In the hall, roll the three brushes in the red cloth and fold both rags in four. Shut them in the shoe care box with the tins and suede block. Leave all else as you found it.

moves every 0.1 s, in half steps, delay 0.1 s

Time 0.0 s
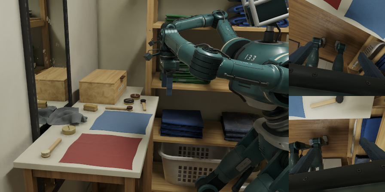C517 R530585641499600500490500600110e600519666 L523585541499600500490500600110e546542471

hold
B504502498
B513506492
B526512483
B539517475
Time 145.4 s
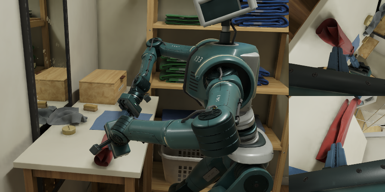C517 R477620528458563435458423452002e514554630 L474620484474564573470423556000e539563393

R512512499514484516500 L514512497491516516500
R512512498514484516500 L512514498489516517500
R512514498513486514500 L512514499491514516500
R510514498511486514500 L510514500491514516500
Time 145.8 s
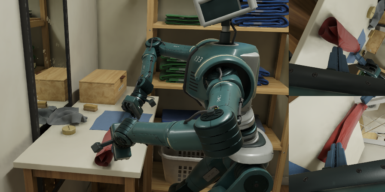C517 R479623528458565437473425440002e513553628 L477623483474565571486424564000e540563393

R510514500511486512500 L510514498491514516500
R508512500510488510500 L508512498492510512500
R506508499508492507500 L506508499495506507500
R502502500503496503500 L504504499499504504500
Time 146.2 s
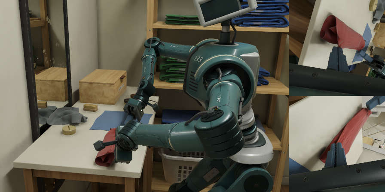C517 R481625528459567438485428433002e512553627 L479625483473566570499427569000e541563392

hold
R500500500
hold
hold
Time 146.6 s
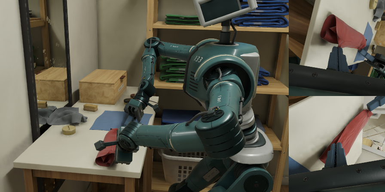C517 R482626528459567438486428432002e512553627 L479626483473566570501427569000e541563392

R502502500502500502500 L500502500498502500500
R502504500505498503500 L502504502497502503500
R504506499505496505500e494492489 L504506501495504505500
R506508499508496507500 L506506501493504508500
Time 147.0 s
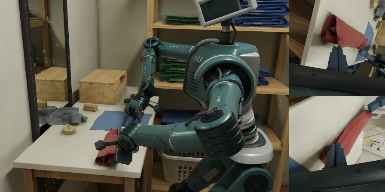C517 R482626528458567439488429430002e511552626 L480626483473567569504429570000e541564392

R508510498509494506500 L506508499491506508500
R506510499509494506500 L506508499492506510500
R506510501509494506500 L506510501491506508500
R506510501509496506500 L506510501491506508500
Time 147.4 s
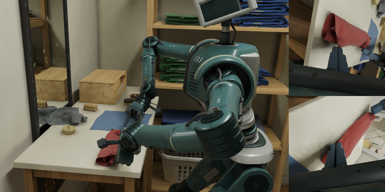C517 R483629527457569442494434425002e509551623 L481628483472569566511434574000e541564392

R502510500511496506500 L504512499490506508500
R502512498511494506500 L502512500490504508500
R500508500509496506500 L500510500493504508500
R500506502507498503500 L500506500495502505500
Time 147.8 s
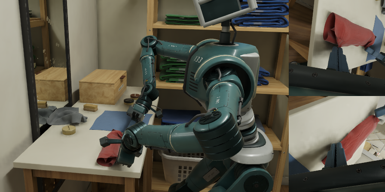C517 R484631527456572446500439420002e507550620 L481630483470572563517439578000e540564393

R500504500502498502500
R500502500
R500500500500500500500
hold
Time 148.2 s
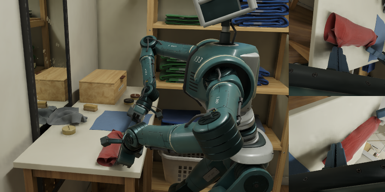C517 R484631528456572446501440420002e507550619 L481631483469572562518441579000e540564393

L500500500
hold
R498500500 L498500500500502502500
R496500501502498502500 L496502501498502502500e490494502
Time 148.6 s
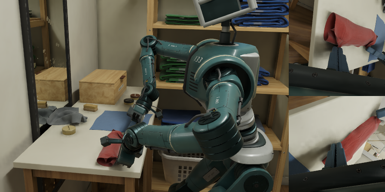C517 R484631527456572446500440420002e507550619 L481631483469572562519441578000e540565393

R492502502505498503500 L494502501497502503500e490494502
R492502502505498505500 L490500502497502505500
R492500500 L492502500499502504500
R494500499502500502500 L494500499499502504500
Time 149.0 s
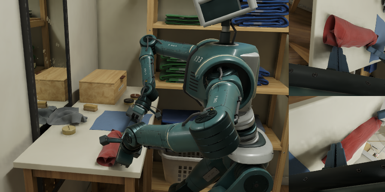C517 R482631528455572448503443418002e506549618 L480631483468572561521443579000e538564393

R496500501502500502500
hold
hold
R500498502500500500511 L500498500500500500513
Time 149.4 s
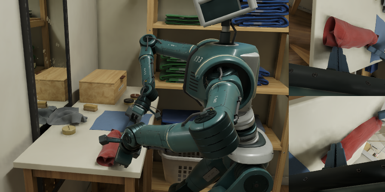C517 R482631528455573448503444417002e506549617 L479631483468572561522443579000e538564393

R502496502500500500512 L502496498
R502496502
R502496502 L502496498
hold
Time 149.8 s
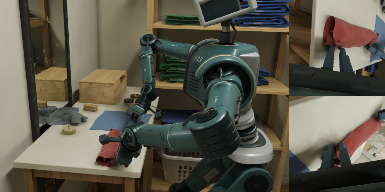C517 R482630528455573448503444417014e506548618 L480630483468572561522443579014e539564393

hold
hold
R503496503500500498500 L503496495500498498500
R505490505499502496500 L505492493499496494500
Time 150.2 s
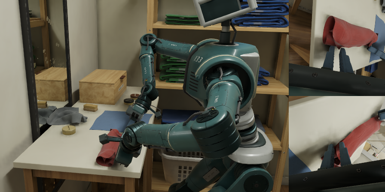C517 R482630528455573448503443418014e507547618 L480630483468572561522443579014e539563393

R508484510500504492500 L506484489496496493500
R511482514499506488500 L507480486496494491500
R512478516501506487500 L508476482498492488500
R509478514502506489500 L509478484498492488500
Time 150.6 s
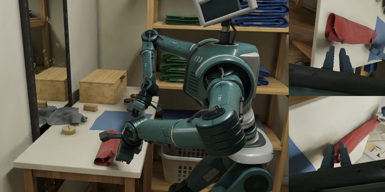C517 R484626531458576450496443418014e509541619 L481626480470576558514444581014e542562392

R508482510500506492500 L507482486498494490500
R506490509499504494500 L504488491
R503496505499502496500
L500500500500500498500
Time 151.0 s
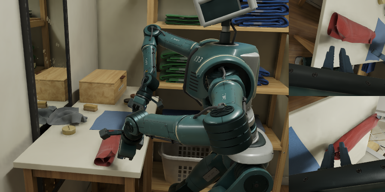C517 R486623533460577451491443418014e510537620 L482623478472578556509444582014e544561391

L500500500
hold
R500498500
R499496506502504498500 L500496502498498498500
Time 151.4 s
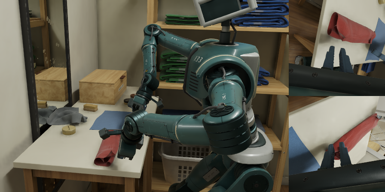C517 R486623533460578451491444418014e510536620 L482623478473578556509444582014e544561391

R499492513505508493505 L501490504495494495505
R497486525505514487500e514462497 L500482510492490490500
R495482534508518480506e521456502 L501474514489488486509
R495478542509522476500e526454505 L502470518486486483500
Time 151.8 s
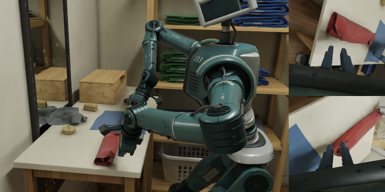C517 R485621537464583457478448417023e513530619 L483620479475583550500448586023e540561392

R495476546509526476500e526456507 L502468520484482483503
R496480548508528478500e526474517 L500474529486478483500
R499486551506528478504e525496530 L498482537488476484500
R499494555504530481500e523514540 L496490548491472486500
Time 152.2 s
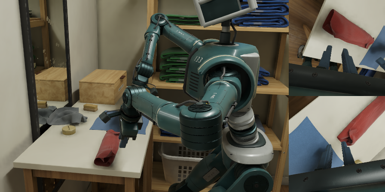C517 R484616547471590468455458422027e519524623 L483614485479590538481458589026e527561397

R498498558505532485500e522524544 L494494559491470486504
R498504560505532487500e522530544 L493498565491468488500
R497504562505532487504e523530542 L491500565493466487500
R497504562505532487500e525530540 L493502563493466487500
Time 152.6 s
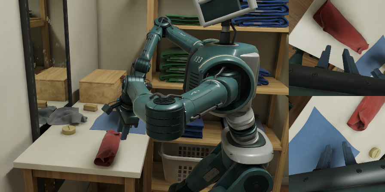C517 R484617560475594477434466433031e524530633 L481613498480594527457466584030e509561410

R497502562505534487500e527530539 L493502563493466487503
R499502562505534487500e526532535 L491500565493466487500
R499502562505532487503e525528531 L491500565493466487500
R499504562505532487500e521518522 L493500565493466487500
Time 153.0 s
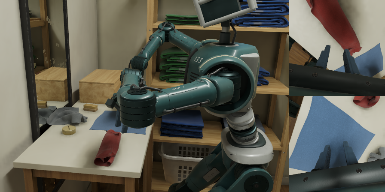C517 R484617573480597486417476450034e529536640 L479614512483597518435476572033e494561427

R496504560505532487500e521510520 L493500565494466489503
R497504562505534487500e521520522 L491500565494466489500
R499502562505532487503e521522520 L491500563493466487500
R497502562505532487500 L491500565493466487500
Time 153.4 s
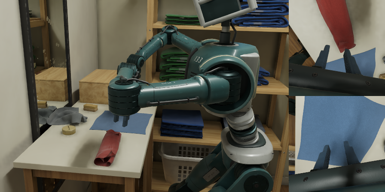C517 R483618586488599493405486471037e534540645 L477614525489599509417486554036e487560446

R496502560506532489500 L491500565494468489504
R498504560506532489500 L493500565494468489500
R498506560505532487503 L493504563494468489500
R497512554504530489500 L492516561494470491500
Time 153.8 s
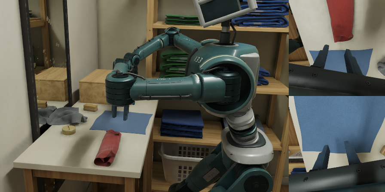C517 R483619599496600499400496494040e537541647 L476614539496600502406496533040e484560463

R499518545503528493500e511526512 L492532557496474493500
R501524535501522496500 L492544551499480496500
R500528527502518498500 L493550542500484498500
R497522517500512500500 L494542530500488500500
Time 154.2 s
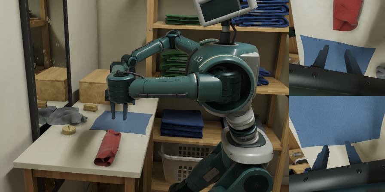C517 R482624606501600500401500511040e539546649 L474622550500600499402500517040e484565476

R500514510500508502500 L494528520
R501508504 L498514511500498502500
hold
R498500500
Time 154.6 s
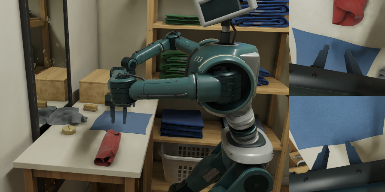C517 R482626608500600500401500514040e539547649 L474626553499600499401500515040e485567479

hold
R500500500
R500506500 L498506500
R500516500500502500500 L498514498
R498526500 L498524498502500500500
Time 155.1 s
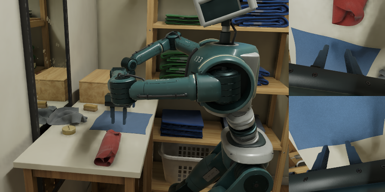C517 R482627608500600500401500515040e539547649 L473628552499600499401499515040e485567479

R498532498 L496528499
R498528498 L496526501
R500520500500500498500 L498518502
R500510500 L500510500500502500500
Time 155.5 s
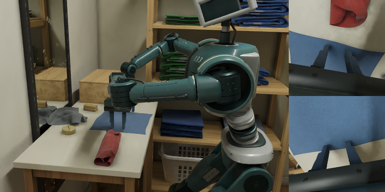C517 R482633608500600500401500515040e537549649 L473633552500600500401500515040e485570479

hold
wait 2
R500500500 L500500500
R500502500 L500502500
R500506500 L500506500
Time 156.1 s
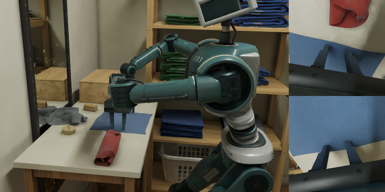C517 R482633608501600500401501515040e537550648 L473633552500600500401500515040e485570479

R500508500 L500508500
R500506500 L500506500
R500506500 L500506500
R500506500 L500506500
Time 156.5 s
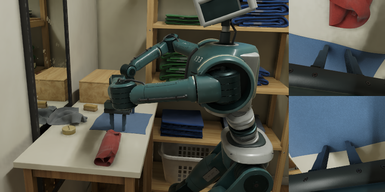C517 R482634608501600500401500515040e536550648 L473634552500600500401499515040e486571479

R500508500 L500508500
hold
hold
R500508500500500500493 L500508500500500498494
hold
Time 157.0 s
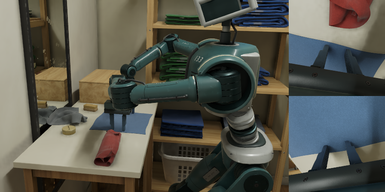C517 R482634608500600501401500515040e536550648 L473634552500600500401500515035e486571479

R500506500 L500506500
R500506500500500498504
hold
hold
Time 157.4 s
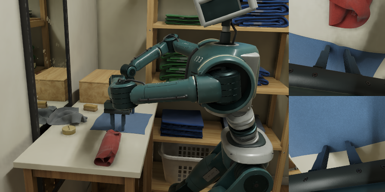C517 R482634608500600500401500515038e536550648 L473634552500600500401500515034e486571479

L500506500500500500503
R502506502
R502506502500500500495 L500506500500500500492
hold
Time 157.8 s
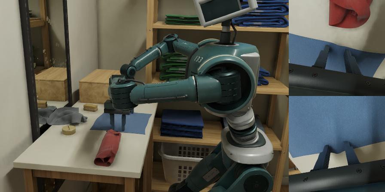C517 R482634608500600500401500515030e536550648 L473634552500600500401499515036e486571479

R502508502
hold
R502506502500500498496 L500506500500500498497
hold
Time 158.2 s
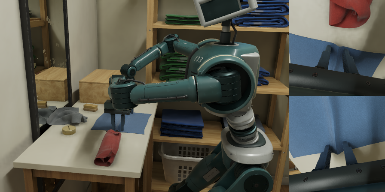C517 R482634608500600500401500515026e537550648 L473634552500600500401500516026e486571479

R500508502
hold
R502508502500502500495 L500508500500500500495
hold
hold
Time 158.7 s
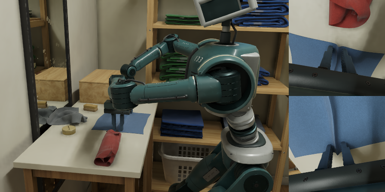C517 R482634608499600500401500516021e537550649 L473634553500600501401500515021e486571479

L502506498
R502506500500500498496 L502506498500500500496
hold
R500508502 L500508500
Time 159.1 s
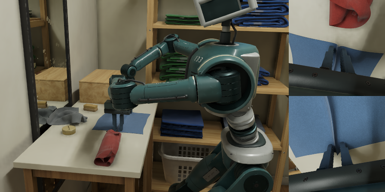C517 R482634608500600500401500516017e537550649 L473634552499600501401499516017e486571479

hold
R500508502500500500495 L500506500500500498494
hold
R502506500
R502508500502500498500 L500508500
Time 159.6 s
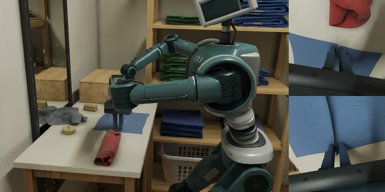C517 R482634608499600500401499516012e537550649 L473634552500600501401500515011e486571479

R502508502502500498497 L500508500500500500497
R502506502500500498497
R502508502 L500506498
hold
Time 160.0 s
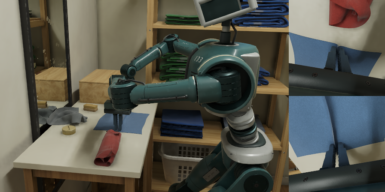C517 R482634608500600500401500516008e537550648 L473634552500600501401500516007e486571479

R500508502500500500497 L500506500498500500497
L500508500
R502508502500500498504 L502508500500500498505
hold
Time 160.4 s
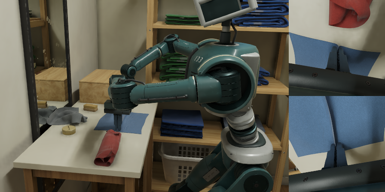C517 R482634608500600500401500516003e537550649 L473634552499600500401499515003e486571479

R502506502502500500495 L500506500500500498495
R502508502
hold
R500508502500500498500
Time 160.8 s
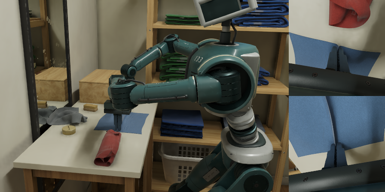C517 R482634608499600500401499516002e537550649 L473634552500600500401500515003e486571479

hold
L500508500
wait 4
R500500502 L500500500
R498492502 L498492498
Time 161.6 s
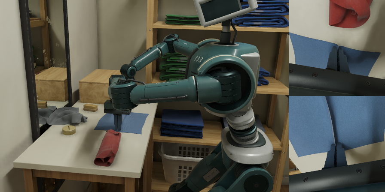C517 R482634608500600500401500516002e537550649 L473634552500600500401500516003e486571479

R494476501 L494476499
R490460500 L490460500
R486452503 L486452503498500502500
R482452504500500502500 L482450504
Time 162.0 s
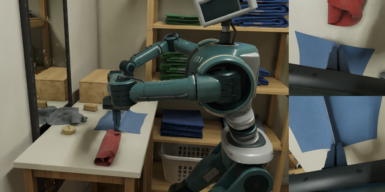C517 R480627608500600500401500516002e537548649 L471627553500600500401500515003e485567479

R476452503 L476452503498500502500
R472454504501500504500 L472454504501500504500
R468456505501500504500 L470456504501500506500
R468456505501500506500 L468458505501500506500
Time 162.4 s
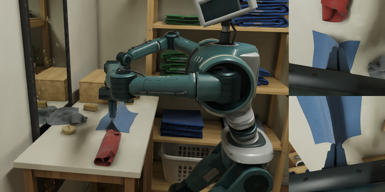C517 R474617609498600500401498515002e537545648 L465617553497600500401497515003e485561481

R464460506501500506500e490480490 L464460506499500506500
R460462506502500508500 L460462506499500506500
R458466505502500508500 L458466507502500508500
R456470505502500508500 L457470507502500510500
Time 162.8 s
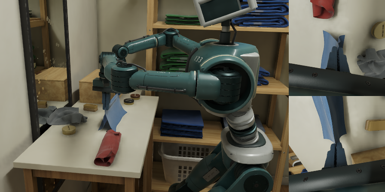C517 R466609610493600501401493515002e534542645 L457609555493600501401493515003e485557484

R456474505502500510500 L457474507502500510500
R460478506500500508500 L460478506500500508500
R470484504499500506500 L470484504499500506500
R482490504501500504500 L482490504501500504500
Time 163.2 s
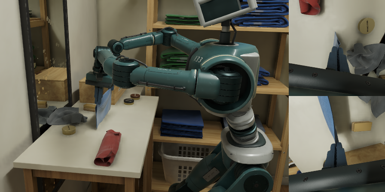C517 R458604611488599501402488515002e531541643 L449604556487599501402487515003e486554487

R492494502 L490494502
R496496501500500502500 L496498501500500502500
L500500500
R500502500
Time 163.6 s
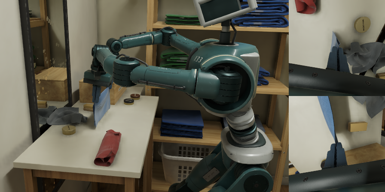C517 R457604612486599502402486515002e531541643 L448604556486599501402486515003e486553487

hold
hold
hold
hold
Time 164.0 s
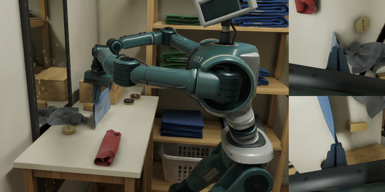C517 R457604612486599502402486515002e531541643 L448604556486599501402486515003e486553487

hold
hold
hold
hold
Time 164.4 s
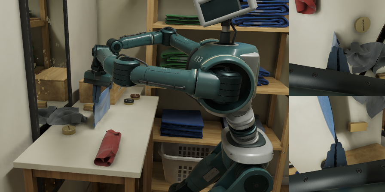C517 R457604612486599502402486515002e531541643 L448604556486599501402486515003e486553487

hold
hold
hold
hold
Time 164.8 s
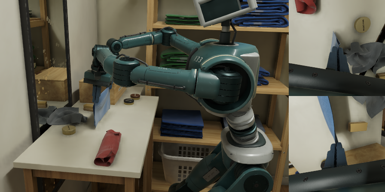C517 R457604612486599502402486515002e531541643 L448604556486599501402486515003e486553487

hold
R502504500501500504500 L502504500500500502500
R504510499499500506500 L504510499501500506500
R506518501501500512500 L506518499502500512500
R508524500501500516500 L508524498501500516500
